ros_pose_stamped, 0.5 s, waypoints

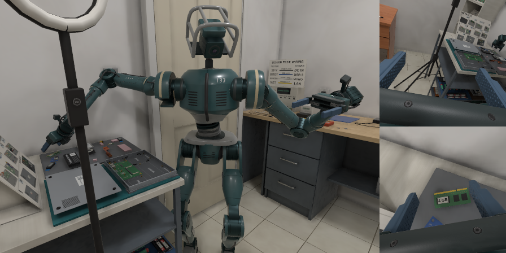R 218 -776 859, -9 -74 -66, -99 11 0, 79. L 307 372 1085, 51 -85 -15, -84 -53 11, 110. Base. Camera 1094 91 1234, -95 -17 -27, -17 99 -2
right_pose: {position: {x: 0.2181, y: -0.7763, z: 0.8590}, orientation: {x: 0.608, y: -0.679, z: 0.273, w: 0.307}}
right_gripper: {position: 0.0791}
left_pose: {position: {x: 0.3070, y: 0.3717, z: 1.0846}, orientation: {x: 0.680, y: -0.335, z: 0.550, w: 0.352}}
left_gripper: {position: 0.1100}
base: {forward: 0.0000, left: 0.0000, turn_left: 0.000}

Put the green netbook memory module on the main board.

right_pose: {position: {x: 0.2144, y: -0.7811, z: 0.8564}, orientation: {x: 0.602, y: -0.684, z: 0.272, w: 0.310}}
left_pose: {position: {x: 0.3071, y: 0.3718, z: 1.0845}, orientation: {x: 0.680, y: -0.335, z: 0.550, w: 0.352}}
base: {forward: 0.0000, left: 0.0003, turn_left: 0.000}
